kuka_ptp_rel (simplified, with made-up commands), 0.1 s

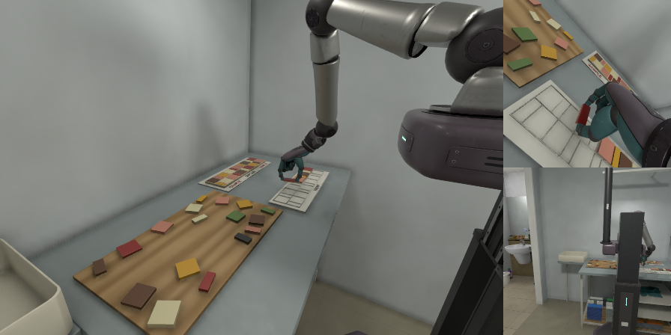R joints 23 71 -26 99 -66 -51 34, 460 -245 869, 0 0 -100, 98 21 0, 27, tips 15 18 124, 15 74 125, 7 45 63, -10 43 56, -22 41 51. Torso joints 861. Base. Camera 211 548 1212, 44 -83 -35, -88 -48 2

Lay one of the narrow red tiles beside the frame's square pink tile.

PTP_REL {A1 1.16, A2 1.14, A3 -0.40, A4 -1.68, A5 0.84, A6 0.47, A7 1.79}
GRIP(11.4)
